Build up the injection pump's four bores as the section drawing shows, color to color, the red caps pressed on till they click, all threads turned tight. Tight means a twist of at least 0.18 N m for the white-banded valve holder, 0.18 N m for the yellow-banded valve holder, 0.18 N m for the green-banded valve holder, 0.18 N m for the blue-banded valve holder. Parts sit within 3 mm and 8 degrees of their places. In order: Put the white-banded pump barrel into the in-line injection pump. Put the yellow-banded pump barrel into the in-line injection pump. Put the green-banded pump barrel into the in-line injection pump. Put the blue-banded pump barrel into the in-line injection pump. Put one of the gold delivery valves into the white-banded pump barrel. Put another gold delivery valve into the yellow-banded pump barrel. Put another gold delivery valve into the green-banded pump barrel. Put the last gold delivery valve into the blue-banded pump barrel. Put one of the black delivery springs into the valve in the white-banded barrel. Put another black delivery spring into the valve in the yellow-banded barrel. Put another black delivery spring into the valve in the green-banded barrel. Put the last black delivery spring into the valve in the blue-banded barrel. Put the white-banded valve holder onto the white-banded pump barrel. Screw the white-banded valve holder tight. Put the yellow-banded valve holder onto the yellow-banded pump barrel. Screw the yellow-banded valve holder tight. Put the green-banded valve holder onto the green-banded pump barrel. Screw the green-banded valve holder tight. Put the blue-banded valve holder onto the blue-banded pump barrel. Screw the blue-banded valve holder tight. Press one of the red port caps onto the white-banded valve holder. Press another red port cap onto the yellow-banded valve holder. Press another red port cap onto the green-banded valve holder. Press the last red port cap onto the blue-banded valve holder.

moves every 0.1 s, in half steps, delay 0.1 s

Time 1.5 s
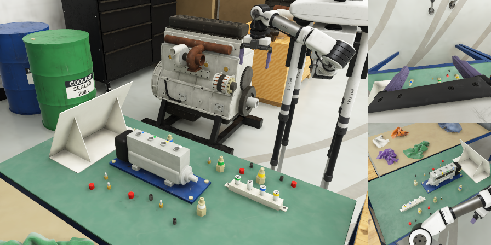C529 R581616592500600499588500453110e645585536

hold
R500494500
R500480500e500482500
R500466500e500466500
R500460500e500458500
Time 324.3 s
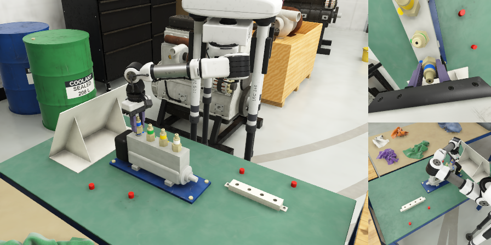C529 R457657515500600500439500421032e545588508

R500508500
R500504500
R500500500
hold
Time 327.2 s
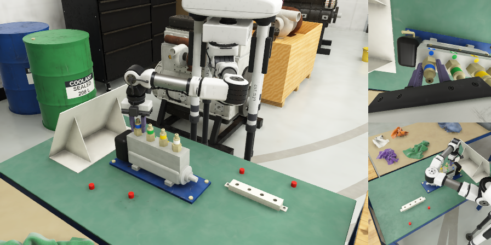C529 R457658515500600500592500461032e545610503

R500500500499606502500
R500500500499598502500
R500500500500562500500
R500500500500522500500
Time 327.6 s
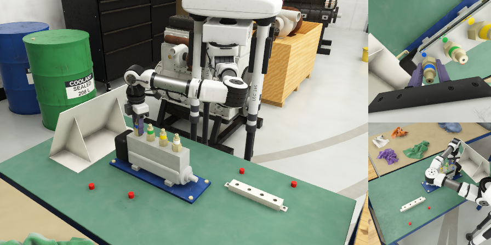C529 R457658515500600500542500409032e544612503

hold
hold
R500502500500500500512
hold
hold
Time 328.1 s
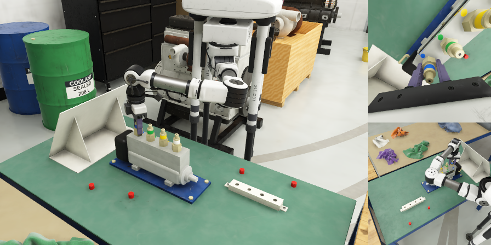C529 R457658515500600500538500407032e544612503

hold
hold
hold
R500500500500476500500
R500500500500434500500
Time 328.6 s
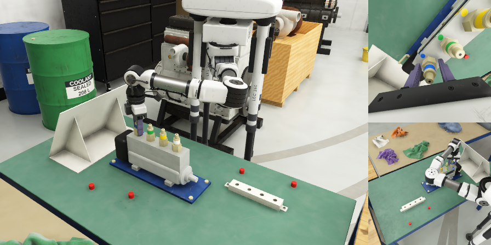C529 R457659515500600500540500408044e544612503

R500500500500404500500
R500498500500394500500
R500498500500394500500
R500500500500394500500
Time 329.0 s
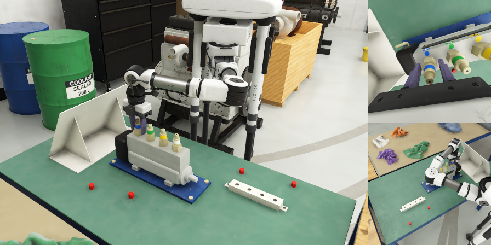C529 R457658515500600500590500456044e545609504

R500502500500392500500e504496500
R500500500500392500500
R500500500501394498500
R500500500501394498500
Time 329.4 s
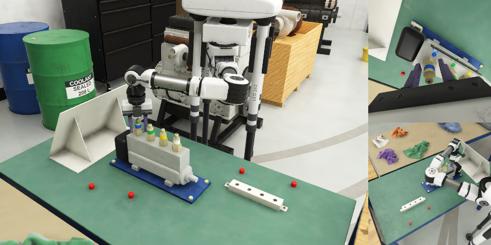C529 R457659515500600500594500535044e545607504

R500498500500394500500
R500500500500394500500
R500500500500394500500
R500500500500392500500e502494501
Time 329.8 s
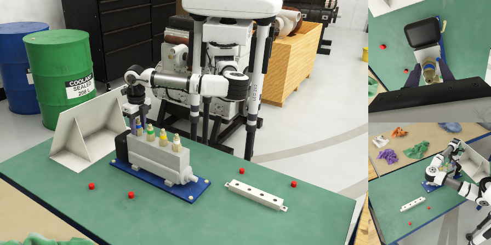C529 R457659515500600500541500591044e545604504

R500500500500392500500
R500500500500394500500
R500498500500394500500
R500500500500394500500
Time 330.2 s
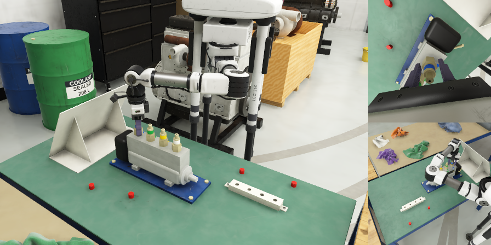C529 R457659515500600500462500592044e546602504

R501500498501394498500
R500500500501394498500
R500500500500392500500
R500500500500392500500
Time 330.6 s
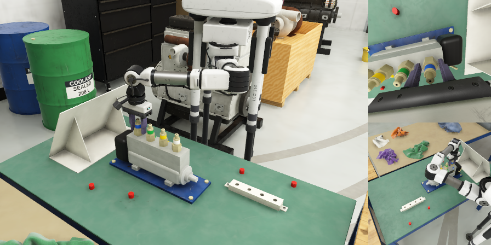C529 R457659515500600500407500537044e546597505

R500498500500394500500
R500500500500394500500e498484504
R500500500501394498500
R500500500501394498500
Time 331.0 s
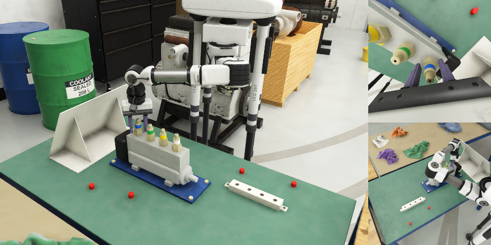C529 R457659515500600500409500458044e546593506

R500500500500418500500
R500500500500460500500
hold
hold
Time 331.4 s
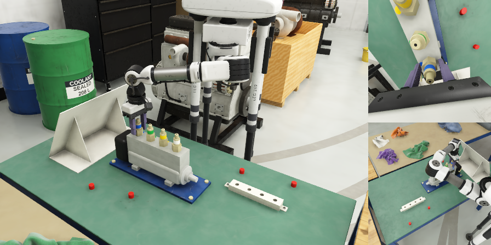C529 R457659515500600500439500421044e545590507

R500500500500500500460
R500500500500500500460
R500500500500500500460
hold
hold
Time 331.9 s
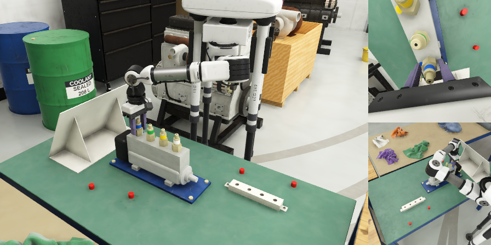C529 R457659515500600500439500421037e545590507

R500500500500500500468
hold
hold
R500500500500524500500
R500500500500566500500
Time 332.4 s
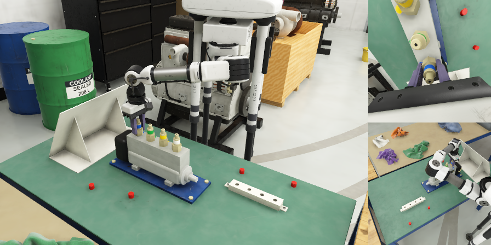C529 R457659515500600500437500422032e545590507

R500500500499594502500
R500500500499604502500
R500500500499604502500e505528494
R502500501499604502500
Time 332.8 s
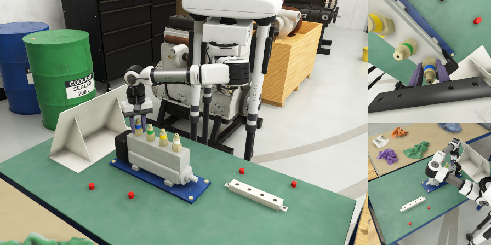C529 R457659515500600500402500481032e546595506

R502500501499604502500
R502500501500604500500
R502500501500604500500
R502500501501604503500
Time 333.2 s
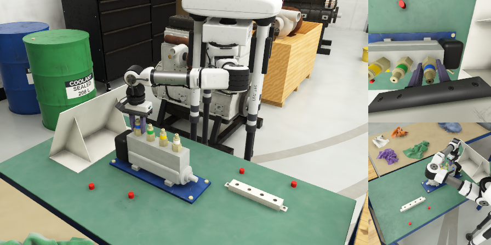C529 R457659515500600500417500555032e545599505

R502500501501604503500
R502500501500604500500
R502500501500606500500e502522496
R502500501500606500500
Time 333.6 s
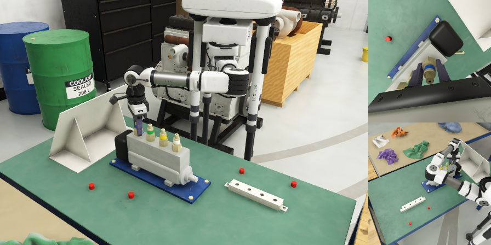C529 R457659515500600500480500598032e545603504

R502500501500604500500
R502500501502604501500
R503500499502604501500
R503500499500604500500
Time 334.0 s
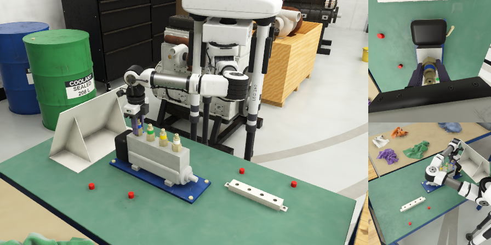C529 R457659515500600500556500583032e545606504

R503500499500604500500
R503500499500604500500
R503500499499604502500e498518499
R503500499501604503500
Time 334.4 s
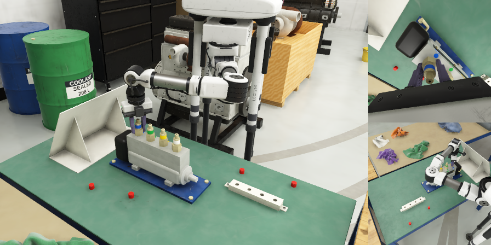C529 R457659515500600500598500519032e545609504

R501500498502604501500
R501500498500604500500
R500500500499604502500
R500500500499604502500
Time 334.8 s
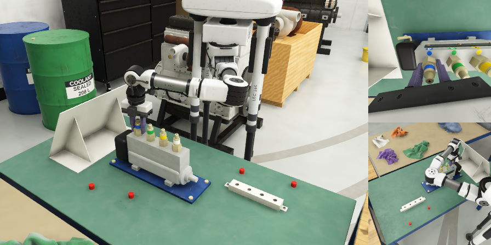C529 R457659515500600500583500444032e545611503

R500500500499604502500
R500500500499604502500
R500500500501582503500
R500500500502540501500
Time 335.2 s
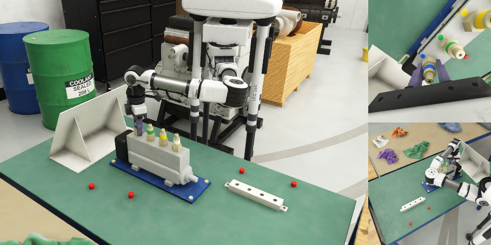C529 R457659515500600500521500402032e545612503

hold
hold
R500500500500500500512
hold
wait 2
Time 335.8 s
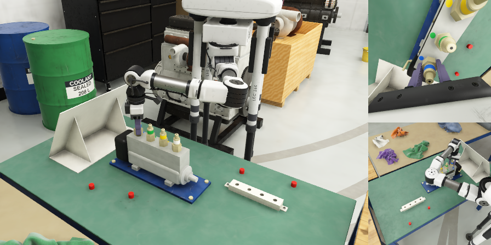C529 R457659515500600500511500401032e545612503

hold
hold
R500500500500492500500
R500500500500454500500e500504500
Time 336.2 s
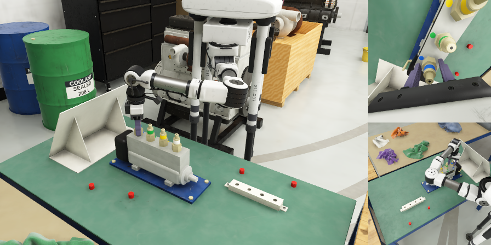C529 R457659515500600500512500401044e545612503

R500500500500416500500
R500500500500398500500
R500500500500394500500
R500500500500392500500
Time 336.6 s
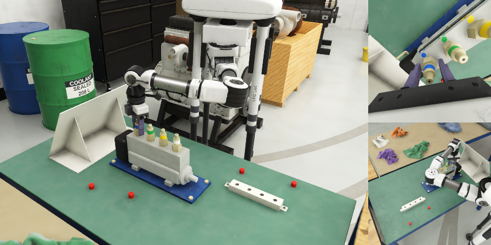C529 R457659515500600500568500426044e545611503

R500500500500392500500
R500500500501394498500e503498499
R500500500503394499500
R500500500500394500500
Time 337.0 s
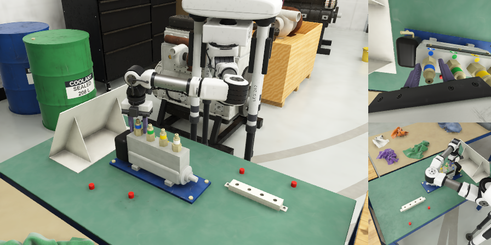C529 R457659515500600500600500498044e545609503

R500502500500394500500
R500500500500394500500
R500500500500392500500
R500498500500392500500
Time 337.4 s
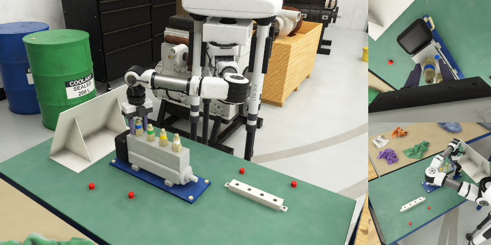C529 R457659515500600500571500571044e545607504

R500500500501394498500
R500500500501394498500
R500500500500394500500
R500500500500394500500
